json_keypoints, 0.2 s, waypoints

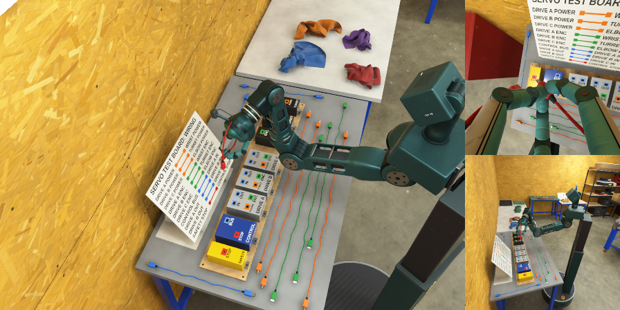R 495 330 479, 18 44 -88, 17 -90 -41, 2, tips 0 -1 146, 12 7 152, -12 7 152. Base. Camera -207 841 1556, 49 -38 -78, -66 -75 -5
{"arm": {"points": [473.0, 277.4, 584.3, 493.0, 339.6, 483.1, 496.7, 319.8, 474.0], "thumb": [0.0, -1.1, 146.4], "index": [11.6, 6.7, 152.0], "middle": [-11.8, 6.8, 152.0]}, "base": [0.0, 0.0, 0.000]}

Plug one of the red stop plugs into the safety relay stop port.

{"arm": {"points": [491.7, 237.2, 584.2, 513.1, 300.3, 483.7, 516.8, 277.3, 473.2], "thumb": [0.0, 4.0, 143.0], "index": [-12.4, -7.3, 135.6], "middle": [12.2, -7.2, 135.6]}, "base": [-0.1, 0.0, 0.000]}
